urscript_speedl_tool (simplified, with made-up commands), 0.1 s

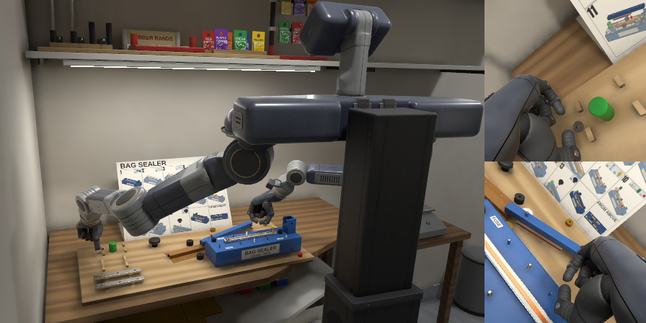R 76 562 1309, -9 99 -14, -76 2 65, 0, tips 18 37 106, 19 57 108, 6 44 74, -10 40 66, -21 39 59. L -467 623 1224, 0 100 0, 43 0 -90, 12, tips 17 -28 106, 17 -66 108, 6 -44 74, -10 -41 66, -22 -39 59. Base. Camera 657, 1 25 97, 100 -3 0

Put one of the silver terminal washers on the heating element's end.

right: speedl(in_tool([-0.097, 0.010, 0.015, 0.07, -0.12, -0.69]), a=5)
right: rq_move(255)
right: set_thumb([0.000, 0.000, 0.000])
right: set_index([0.000, 0.000, 0.000])
right: set_middle([0.000, 0.000, 0.000])
right: set_ring([0.000, 0.000, 0.000])
right: set_little([0.000, 0.000, 0.000])
left: speedl(in_tool([0.000, 0.000, 0.000, 0.00, 0.00, 0.00]), a=5)
left: rq_move(222)
left: set_thumb([0.000, 0.000, 0.000])
left: set_index([0.000, 0.000, 0.000])
left: set_middle([0.000, 0.000, 0.000])
left: set_ring([0.000, 0.000, 0.000])
left: set_little([0.000, 0.000, 0.000])
set_base([0.000, 0.000, 0.00])
